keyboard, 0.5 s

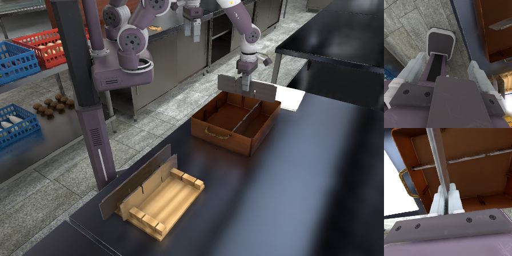R 235 509 1033, 6 100 0, -55 3 -83, 10. L 0 348 1217, 0 100 0, 38 0 -93, 94. Base. Camera 685, 0 57 82, 100 -1 0

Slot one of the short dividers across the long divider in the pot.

R> d1 f35 w1 l1 x10
